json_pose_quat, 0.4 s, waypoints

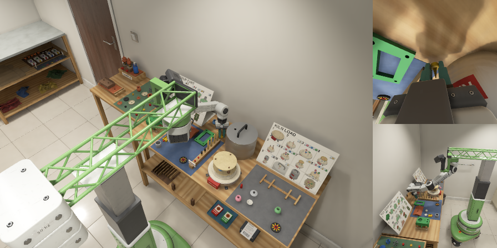R 829 58 836, -17 -17 -97, 70 -71 0, 21. Base. Camera -303 -682 2305, 51 49 -71, 67 -74 -4
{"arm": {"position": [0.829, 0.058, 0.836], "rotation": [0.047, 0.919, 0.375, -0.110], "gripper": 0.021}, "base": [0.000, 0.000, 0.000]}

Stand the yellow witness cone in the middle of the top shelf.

{"arm": {"position": [0.806, 0.040, 0.972], "rotation": [0.032, 0.960, 0.252, -0.119], "gripper": 0.015}}
